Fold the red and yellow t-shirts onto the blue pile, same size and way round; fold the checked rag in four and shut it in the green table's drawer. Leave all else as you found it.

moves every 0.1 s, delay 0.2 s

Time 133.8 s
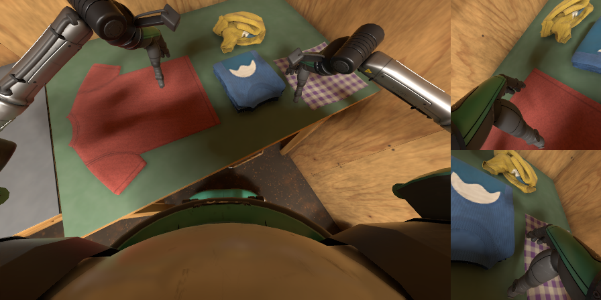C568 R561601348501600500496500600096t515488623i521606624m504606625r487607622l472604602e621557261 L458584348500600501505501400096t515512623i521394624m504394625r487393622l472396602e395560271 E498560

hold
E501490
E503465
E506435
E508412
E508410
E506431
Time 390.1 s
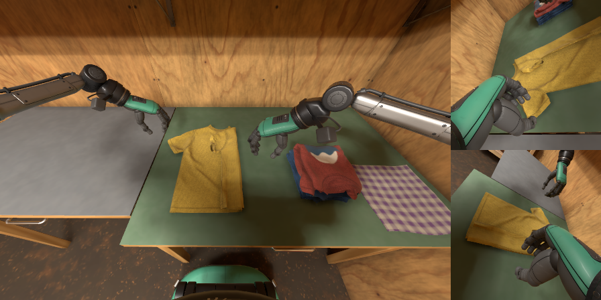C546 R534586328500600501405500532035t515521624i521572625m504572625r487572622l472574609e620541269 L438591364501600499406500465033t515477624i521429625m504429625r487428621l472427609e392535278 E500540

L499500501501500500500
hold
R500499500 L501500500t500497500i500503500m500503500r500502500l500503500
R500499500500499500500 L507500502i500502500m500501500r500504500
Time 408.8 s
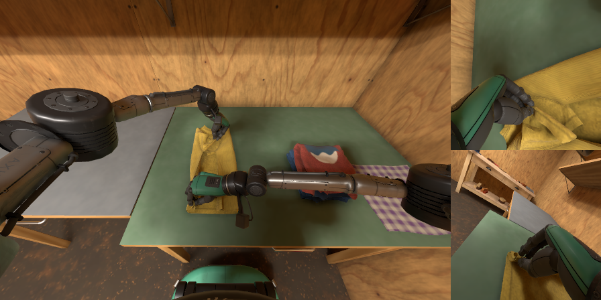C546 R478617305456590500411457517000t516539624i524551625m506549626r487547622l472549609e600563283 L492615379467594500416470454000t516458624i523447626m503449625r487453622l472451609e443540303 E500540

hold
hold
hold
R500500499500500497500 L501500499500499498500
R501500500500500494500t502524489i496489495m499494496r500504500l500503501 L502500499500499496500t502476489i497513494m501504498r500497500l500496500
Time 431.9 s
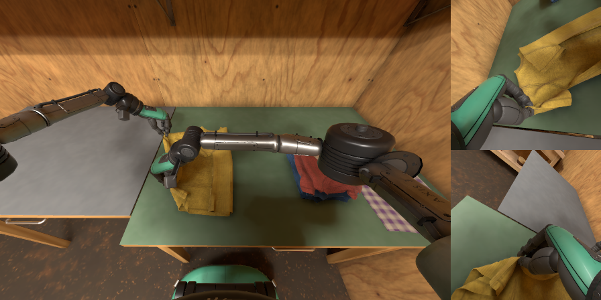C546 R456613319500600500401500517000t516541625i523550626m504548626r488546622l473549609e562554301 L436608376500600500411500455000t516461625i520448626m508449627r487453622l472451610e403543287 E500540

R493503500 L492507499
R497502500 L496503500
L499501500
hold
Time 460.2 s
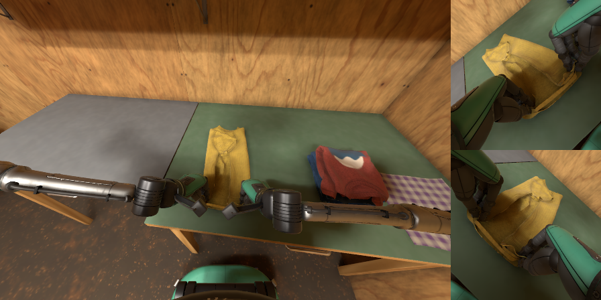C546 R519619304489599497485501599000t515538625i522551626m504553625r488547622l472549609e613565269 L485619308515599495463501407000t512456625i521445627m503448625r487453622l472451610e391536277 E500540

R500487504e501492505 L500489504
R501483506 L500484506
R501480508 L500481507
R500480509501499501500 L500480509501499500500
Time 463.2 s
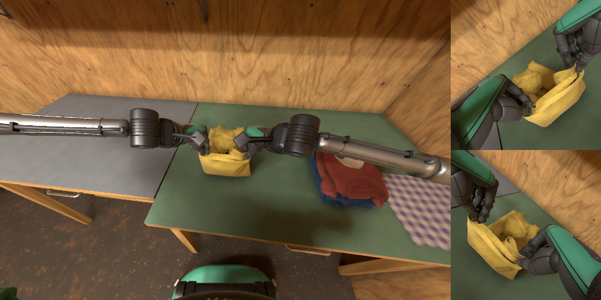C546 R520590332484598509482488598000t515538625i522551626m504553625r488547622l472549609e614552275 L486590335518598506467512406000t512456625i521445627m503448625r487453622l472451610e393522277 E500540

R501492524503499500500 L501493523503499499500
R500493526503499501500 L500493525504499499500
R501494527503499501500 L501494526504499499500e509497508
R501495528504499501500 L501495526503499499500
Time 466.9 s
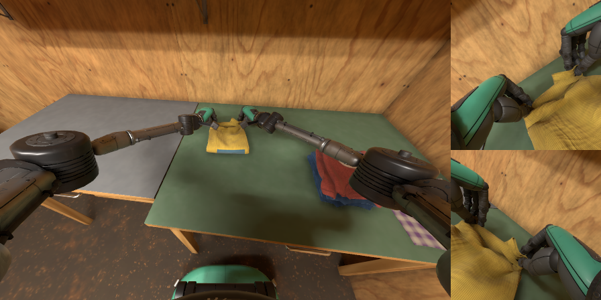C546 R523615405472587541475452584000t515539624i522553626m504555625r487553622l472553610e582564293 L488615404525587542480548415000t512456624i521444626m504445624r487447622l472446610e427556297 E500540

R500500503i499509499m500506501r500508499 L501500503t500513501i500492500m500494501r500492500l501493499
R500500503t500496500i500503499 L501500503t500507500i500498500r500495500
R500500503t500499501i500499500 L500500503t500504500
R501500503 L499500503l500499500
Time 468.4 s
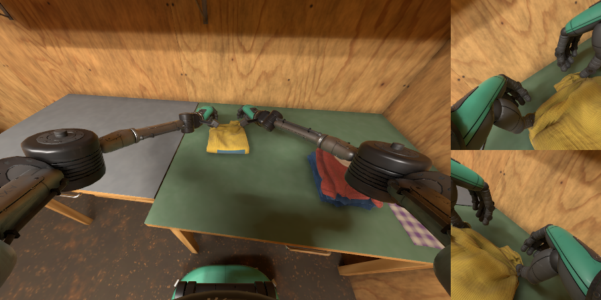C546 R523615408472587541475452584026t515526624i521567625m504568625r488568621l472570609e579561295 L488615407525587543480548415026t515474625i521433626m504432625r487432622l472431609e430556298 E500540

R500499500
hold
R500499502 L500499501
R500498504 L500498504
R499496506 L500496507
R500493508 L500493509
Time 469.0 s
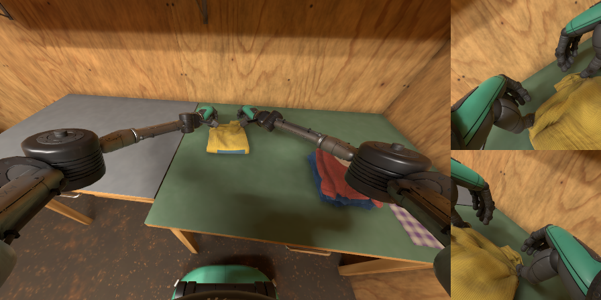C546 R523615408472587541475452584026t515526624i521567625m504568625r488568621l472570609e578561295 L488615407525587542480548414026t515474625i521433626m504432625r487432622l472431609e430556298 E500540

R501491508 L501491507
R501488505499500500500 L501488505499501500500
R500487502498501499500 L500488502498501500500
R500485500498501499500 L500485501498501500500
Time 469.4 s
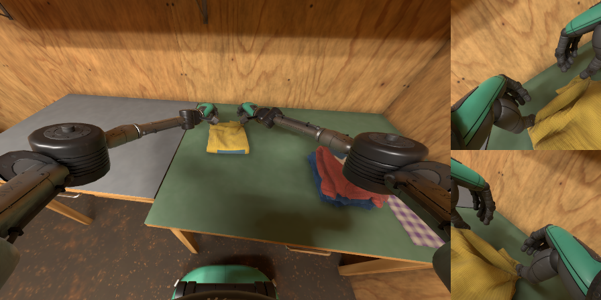C546 R523612411472587541475452584026t515526624i521567625m504568625r488568621l472570609e575556298 L489612410525587543480548415026t515474625i521433626m504432625r487432622l472431609e434553299 E500540

R500485500498501499500 L500485500498501501500
R500485500498501500500 L500485501498501501500
R500487500498501500500 L500487500
R501489500 L499489500498500500500
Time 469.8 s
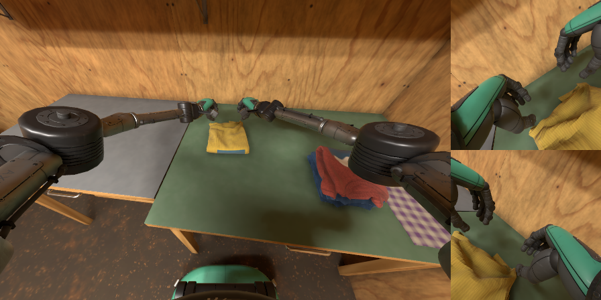C546 R523607412474588540476454586026t515526624i521567625m504568625r488568621l472570609e576552299 L489607411526588540478546414026t515474625i521433626m504432625r487432622l472431609e434546301 E500540

R500492499499500499500 L499492500
L500495500
hold
hold
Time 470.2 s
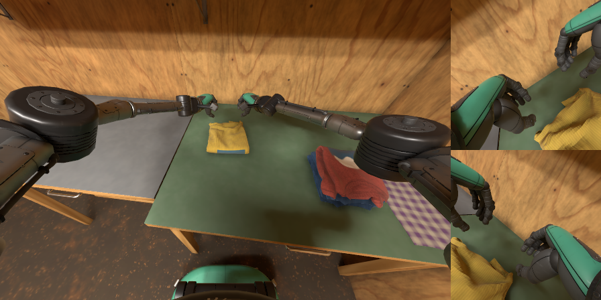C546 R523602411474589538477456587026t515526624i521567625m504568625r488568621l472570609e578549299 L488602411526589538478544413026t515474625i521433626m504432625r487432622l472431609e435539302 E500540

hold
R500495495499500500500t500494500i500506500m500505500r500505500l500506500e506494499 L500495495499500501500t500505500i500495500m500495500r500495500l500495500e498489500
R500490489497500500500t500490500i500510500m500509500r500510500l500510500 L500490490498500501500t500510500i500490500m500490500r500490500l500490500e494479499
R500485482496501499500 L499485483496501501500e491469498
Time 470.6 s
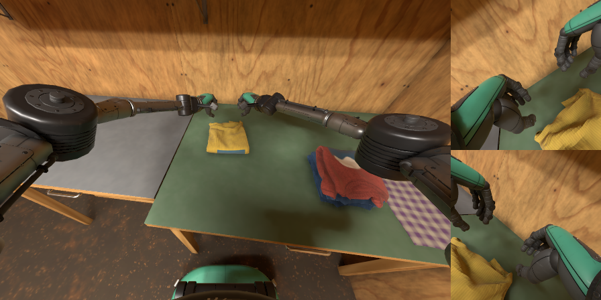C546 R523602411475589538476457587026t515526624i521567625m504568625r488568621l472570609e578548299 L489602411526589537478543413027t515474625i521432626m504432625r487432622l472430609e435539302 E500540

R500484477494501498500 L498484478494501501500m500495500e491463496
R500483473493501498500 L498483475493501502500e491462494
R500486471492500498500 L498486472492501503500e491466493
R500491469492500498500 L498491471491501503500e493469492
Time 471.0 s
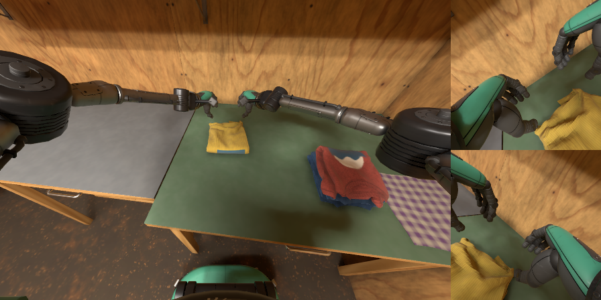C546 R523596404476592532477463590045t515517624i521577625m504577625r487578621l472579609e585545298 L488596404525591532476538411045t515483625i521423626m504423625r487422622l472421609e432528301 E500540

R500496469491501498500 L498496470491501502500
R501500468490501498500 L499500469491502502500
R501500469490501498500 L499501469491502503500e492482492
R501501468490501498500 L500502469490502503500e484494492
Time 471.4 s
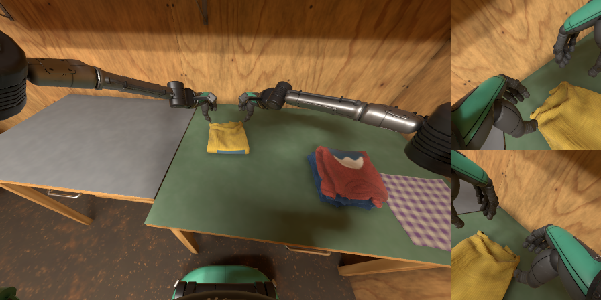C546 R523594391479595522478473594045t515517624i521577625m504577625r487578621l472579609e593540295 L487593392522595521474527407046t515484625i521423626m504423625r487422622l472421609e428516298 E500540

R500503467490501497500e511494494 L500503468490502503500e480501493
R500507468490501497500e509495495 L500506469491502503500e481504494
R500504472492501498500 L500503473492502503500e483504494
R500507476493501499500 L500507477493502502500e487508497
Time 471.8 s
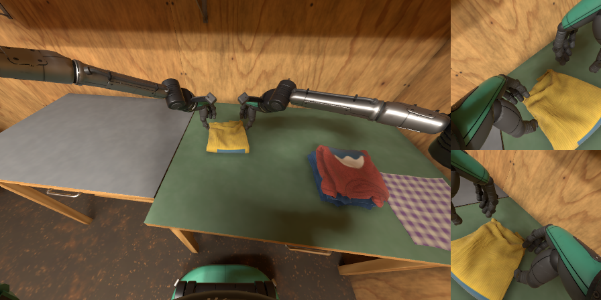C546 R524594377483598510479487597045t515517624i521577625m504577625r487578621l472579609e599537291 L487594378518598508471513405046t515484625i521423626m504423625r487422622l472421609e423512295 E500540

R501505483495500499500 L501505484495501501500e489509498
R500503491497500499500 L500503492e492508498
L500502496
hold
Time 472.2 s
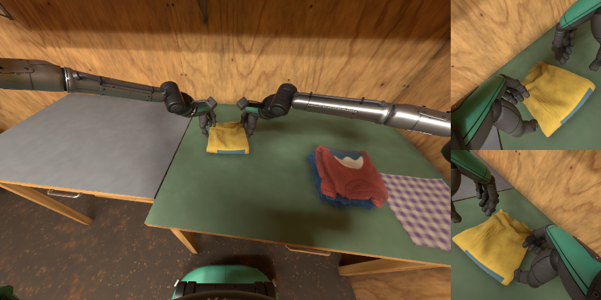C546 R524597369484599502480495598045t515517624i521577625m504577625r487578621l472579609e601536290 L487597370516599500469505405046t515484625i521423626m504423625r487422622l472421609e417514293 E500540

hold
R500504497499499500500 L500503497499500500500
R499508495 L500508494499499501500e497509501
R498514494498499500500 L499515492498499501500e494513500
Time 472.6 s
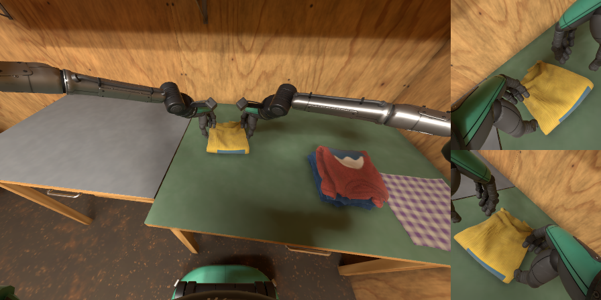C546 R524597368485599501480496598045t515517624i521577625m504577625r487578621l472579609e601536290 L487597370516599500469504405046t515484625i521423626m504423625r487422622l472421609e416516293 E500540

R498518493498498500500 L499518491498498501500e494518501
R498521494498498499500 L499520492498498500500e494521501
R499524494498498499500 L500524493498498500500
R499523497 L500523496
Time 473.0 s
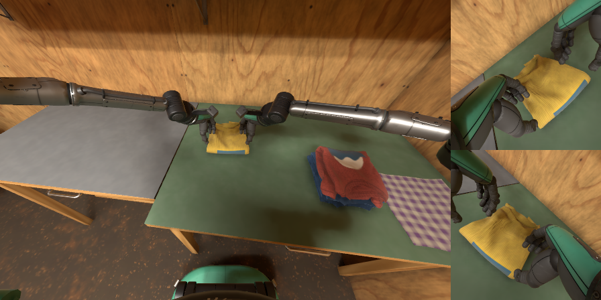C546 R523604366485599498477498597045t515517624i521577625m504577625r487578621l472579609e601538290 L487604367515599497471501404046t515484625i521423626m504423625r487422622l472421609e414521293 E500540

R500521499 L500521498
R500517499 L500518498
R500513499 L500513499
R500507499 L500506500
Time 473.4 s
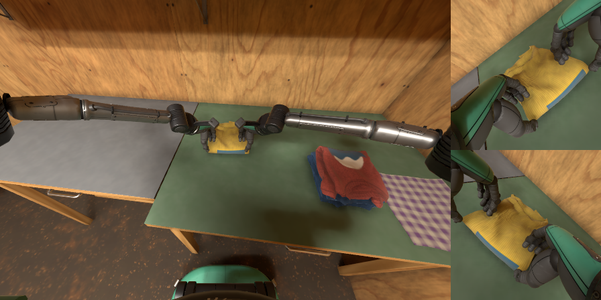C546 R523613364486599496476500597045t515517624i521577625m504577625r487578621l472579609e600542290 L486613365515599496473500404046t515484625i521423626m504423625r487422622l472421609e413527294 E500540

L500502500
hold
hold
hold
hold
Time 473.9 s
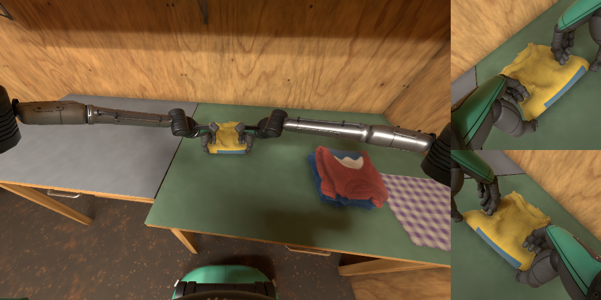C546 R523616364486599497476500597045t515517624i521577625m504577625r487578621l472579609e599544290 L487615365515599496473500404046t515484625i521423626m504423625r487422622l472421609e414530295 E500540

R500500500 L500501500i499501500
R500501500 L500502500
R500503500 L500503500
R500504500 L500503500
R500505500 L500504499
R500505500 L500504499i501500500
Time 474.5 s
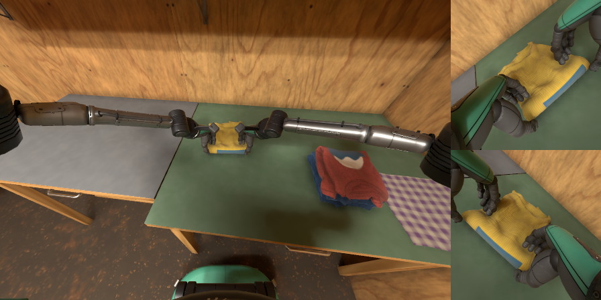C546 R523616364486599497476500597045t515517624i521577625m504577625r487578621l472579609e599544290 L487616365515599496473500404046t515484625i520423626m504423625r487422622l472421609e414530295 E500540

R500504500m500501500 L500504500
R500503500 L500503500
hold
R500502500
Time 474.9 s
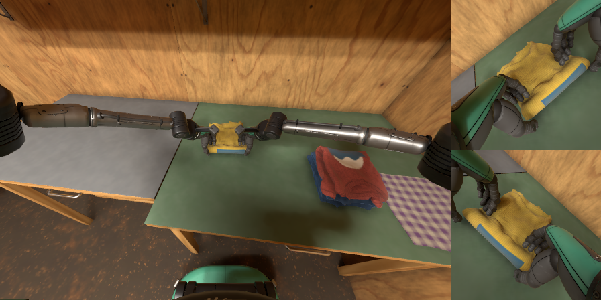C546 R523618365486599497476500597045t515516624i521577625m504577625r488578621l472579609e599545290 L487617365515599496473501404046t515484625i521423626m504423625r487422622l472421609e414531295 E500540

Li500499500
hold
Rm500502501
R500503500
R500505500
hold
L500503500
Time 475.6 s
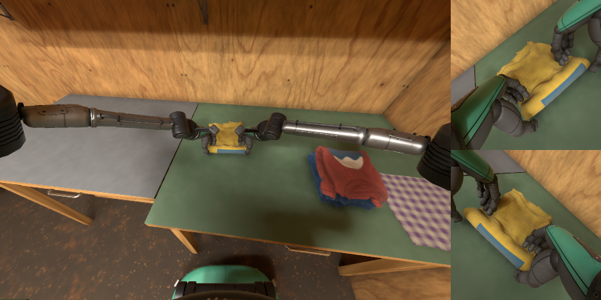C546 R523618365486599497476499597045t515516624i521577625m504576625r488578621l472579609e599545291 L487617365515599497473501404046t515484625i521423625m504423625r487422622l472421609e414531295 E500540

Rm500503501
Rr500500501
Rt500503500i500498500m500499501r500498501l500496500 L500502500499500501500t500496500i500503500m500502501r500503500l500502500
Rt500505500i500495500m500497501r500495500l500494500 L500503500t500494500i500505500m500504501r500506500l500504500
Rt500505500m500496501r500495500l500494500 Lt500494500i500505500m500505500
Rt500505500i500495500m500496501r500495500l500494500 L499504499t500494500i500505500m500506500r500506500l500504500
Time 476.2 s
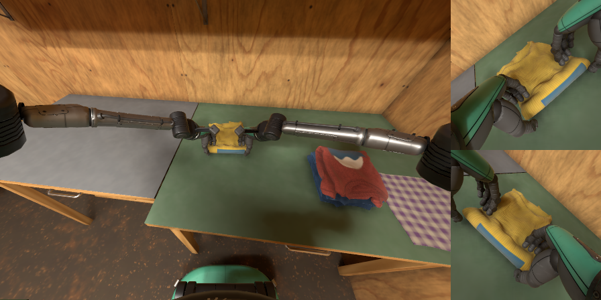C546 R523619365486599498476499597043t515518624i521576625m504575625r488577622l472577609e599546291 L487617365515599497473501404043t515482625i521424625m504424625r487423622l472422609e414531295 E500540

Rt500504500i500495500m500496501r500495500l500494500 L499505499t500495500i500505500m500505500r500506500l500504500
Rt500504500i500495500m500496500r500495500l501495500 Lt500495500i500505500m500505500r500506500l500504500
Rt500504500i500495500m500495500r500495500l501495500 Lt500494500i500505500m500505500r500506500l500505500
Rt500505500i500495500r500495500l500495500 Lt500494500i500506500m500505500r500506500l500505500
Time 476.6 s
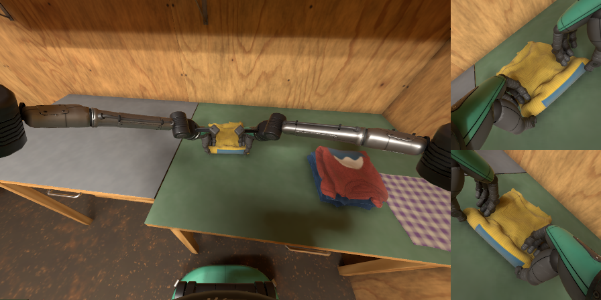C546 R523618365485599498476499597033t515523625i521570625m504572625r488570622l472569609e599546291 L487618366515599497473501404031t515476625i521429626m504429625r487432622l472427609e414531295 E500540

Rt500505500i500495500m500496501r500495500l500495500 Lt500494500i500506500m500505500r500506500l500505500
Rt500506500i500495500m500496501r500495500l500495500 Lt500494500i500506500m500505500r500506500l500506500
Rt499506500i500494500m500496501r500495500l500495500 Lt500494499i500507499m500505500r500506500l500506500
Rt499506500i500494500m500501500r500495500l500495500 Lt500493499i500507499m500505500r500506499l500506500
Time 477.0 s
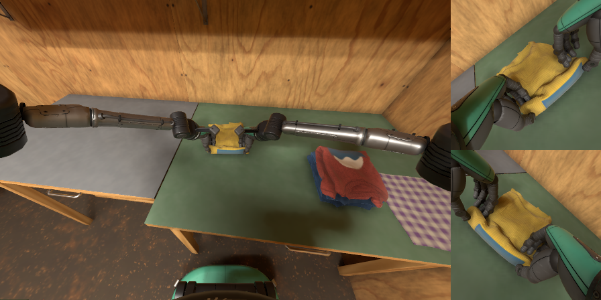C546 R523618365485599498476499597024t516527625i521564626m504568625r488564622l472563609e599546291 L487618366515599497473501404020t515469625i521434626m504434625r487439622l472433609e415531295 E500540

Rt499507500i500494500r500495500l500495500 Lt499494500i500506500m500505500r500506499l500506500
Rt499507500i500493500r500494500l500495500 L499504499t499495500i500505500m500505500r500506500l500506500
Rt499507499i500492499r500494500l500495500 Lt499494500i500506500m500506500r500505500l500506500
Rt499508499i500490499r500494500l500495500 Lt500492499i500507499m500506499r500505500l500506500
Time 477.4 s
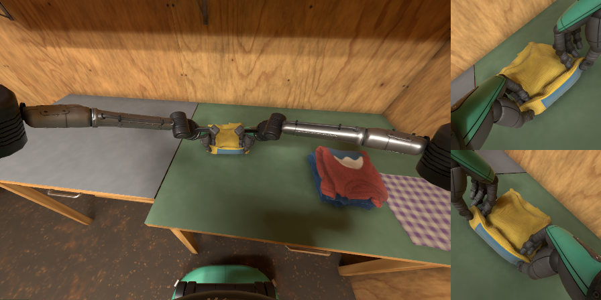C546 R523618365485599498476499597015t516533625i521560627m504567625r488558622l472557609e599546291 L487618366515599497473501404010t515464625i521440626m504438626r487447621l472441610e415531295 E500540

Rt499509499i500495499r500494499l500495500 Lt500491499i500508499m500506499r500504500l500506500
Rt500509497i499491497m500499500r500501499l500503500 Lt500494498i499504499m500502499r500499500l500503500
Rt501522492i498484494m500495499r500501500l501504500 Lt501482494i499511496m500505498r500499500
Rt503532485i498478491m500492498r500502500 Lt502470487i498517493m500508496
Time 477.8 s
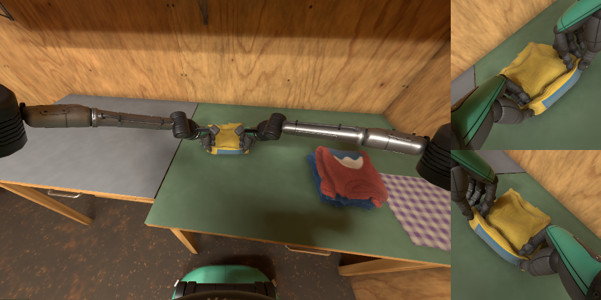C546 R523618365485599497476499597011t516536626i522557627m504568625r487551622l472551609e599546291 L487618366515599497473501404006t515463626i522443627m504442626r487452622l472448610e415531295 E500540

Rt503533484i498477491m500492498l500501500 Lt504464482i498521491m500511495
Lm500510496
Ri497477490
Rr500499500 Lt504466483
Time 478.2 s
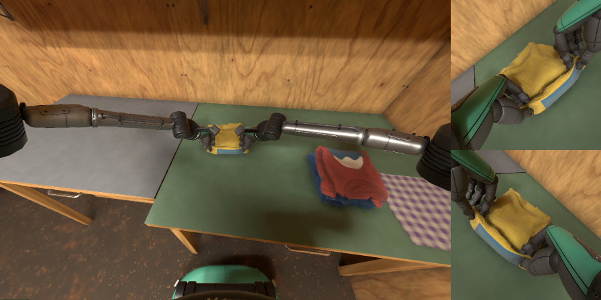C546 R523618365485599497476499597004t516541624i523556627m505563624r487553622l473555609e599546291 L487618365515599496473501404002t515460625i520443626m504443625r487451622l472449610e415531295 E500540

Rt503531484
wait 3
R500498500 L498499500e502495501
R500493501 L498494501
R500485502 L499486502
R500478502m500495498e502487501 L499480503
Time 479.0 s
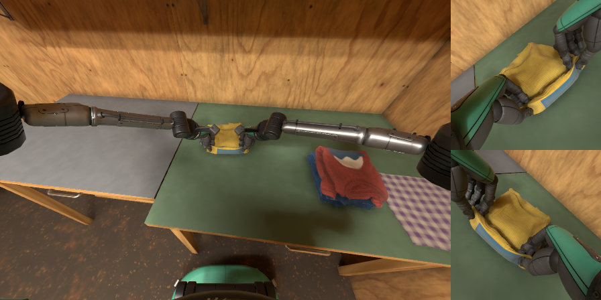C546 R523618365486599497476499597003t517541624i524556627m505563624r487553622l472555609e599545290 L487617365515599496473500404002t515460625i519443626m503443625r487451622l472449610e415530295 E500540

R500473502500499500500 L500474503
R500471503 L500472503
R500470503 L501470503e499484497
R501470503 L501471503e500483497
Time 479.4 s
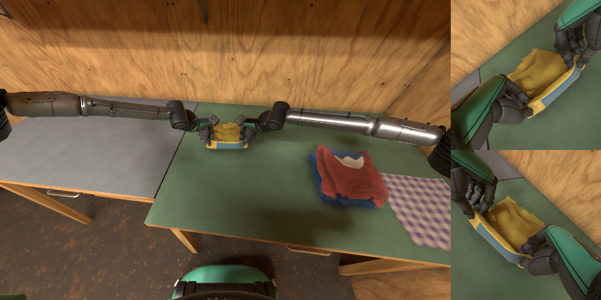C546 R523608365485599497476500597003t517541624i524556627m505563624r487553622l472555609e600541290 L487608366514599496473500404002t515460625i519443626m503443625r487451622l472449610e414526294 E500540

R501471503 L501471503500499500500
R500470503500499500500 L501471503
R500471503 L500471502
R500471502 L500471501
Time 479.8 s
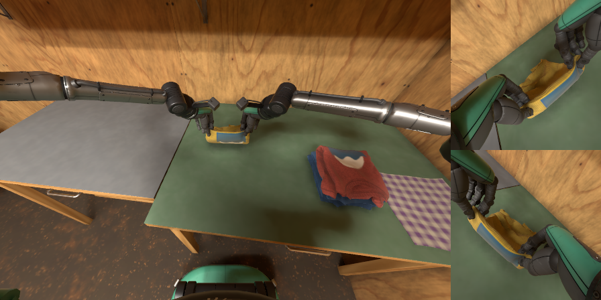C546 R523596367485599497476500597003t517541624i524556627m505563624r487553622l472555609e601536290 L487596367515599496474500404002t515460625i519443626m503443625r487451622l472449610e413520293 E500540

R501472500e501487499 L500471500
R501472498500499500500e502487498 L501472498500499500500
R502472496500498500500e504488496 L502472495
R503472493e505489495 L504472491499498500500
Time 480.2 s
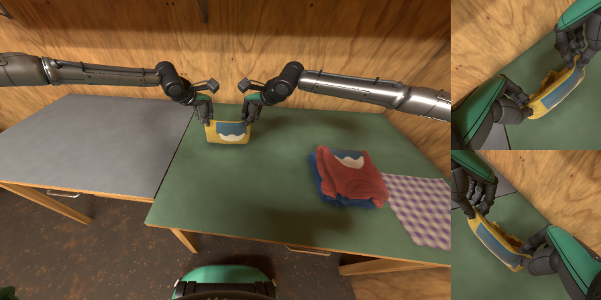C546 R523584367485599497475500597003t517541624i524556627m505563624r487553622l472555609e601532289 L487584368515599496474500403002t515460625i519443626m503443625r487451622l472449610e412516291 E500540

R505472490499498500500 L505471488
R506473488 L506472485500498500500
R507474486500498500500 L506475483
R507476485500498500500 L507477482500498500500e500485493
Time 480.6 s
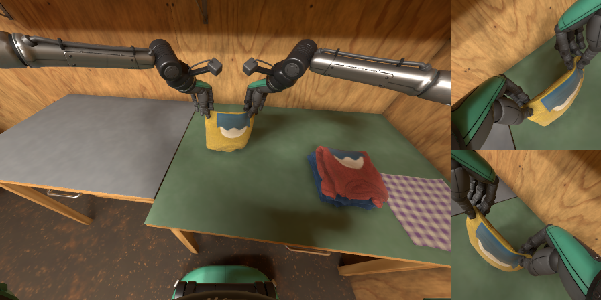C546 R525573364485599496472500596003t517541624i524556627m505563624r487553622l472555609e603527288 L489573364515599496476500403002t515460625i519443626m503443625r487451622l472449610e411511289 E500540

R507479485500498500500 L508479482
R507481485500498500500 L508481482499498501500
R509483485500498499500 L508483481
R510485483499498499500 L510485480500498500500
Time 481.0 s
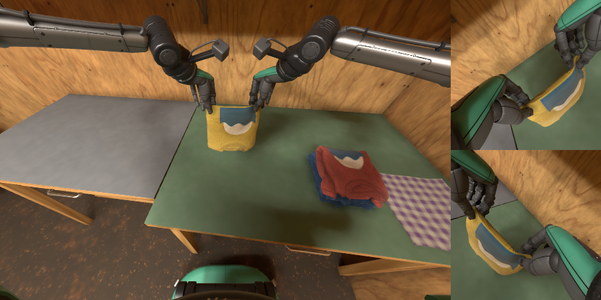C546 R528564358485599496470499595003t517541624i524556627m505563624r487553622l472555609e608524284 L492564357515599497479501402002t514460625i519443626m503443625r487451622l472449610e410505285 E500540

R510486481499497500500 L511486478500498500500
R511486480 L511486477500498500500
R512487479500498500500 L512486476499498500500e504487494
R513488478500498500500e514496481 L513487475499498500500e505486494
